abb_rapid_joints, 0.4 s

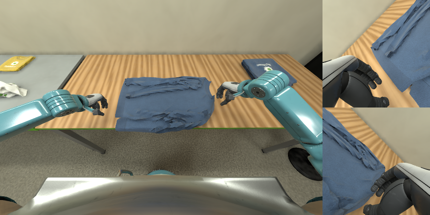R joints 27 52 -21 122 38 -83 37, 472 -301 163, 0 0 -100, 100 2 0, 30, tips 15 24 125, 21 69 126, 4 69 126. L joints 39 69 -53 127 34 -66 60, 437 300 121, 0 0 -100, -100 -1 0, 30, tips 15 -24 124, 21 -69 125, 4 -69 125. Torso joints 340. Base. Head 0 55. Camera 129 0 585, 57 0 -82, 0 -100 0
T_ROB_R: MoveAbsJ [27.2,51.7,-21.2,122.2,38.2,-82.7,36.9], vmax, fine, tool0;
T_ROB_R: g_MoveTo 30.2;
T_ROB_R: Set_thumb [15.0,24.2,124.5];
T_ROB_R: Set_index [21.0,69.5,125.5];
T_ROB_R: Set_middle [4.1,69.2,125.7];
T_ROB_L: MoveAbsJ [39.4,69.5,-53.0,127.0,34.1,-66.0,60.5], vmax, fine, tool0;
T_ROB_L: g_MoveTo 29.8;
T_ROB_L: Set_thumb [15.1,-24.4,124.2];
T_ROB_L: Set_index [21.3,-68.9,125.4];
T_ROB_L: Set_middle [4.0,-69.5,125.4];
Set_torso [340.3];
Set_base [0.0,0.0,0.0];
Set_head [0.1,55.1];

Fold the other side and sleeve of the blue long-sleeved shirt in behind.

T_ROB_R: Set_thumb [15.2,24.1,124.5];
T_ROB_R: Set_middle [4.2,69.3,125.6];
T_ROB_L: MoveAbsJ [35.3,64.0,-55.8,125.8,25.4,-66.1,63.9], vmax, fine, tool0;
T_ROB_L: g_MoveTo 29.9;
T_ROB_L: Set_thumb [15.3,-24.4,124.2];
T_ROB_L: Set_index [21.3,-69.6,124.8];
T_ROB_L: Set_middle [4.0,-69.2,124.8];
Set_base [0.1,0.0,0.0];
Set_head [-0.1,55.0];
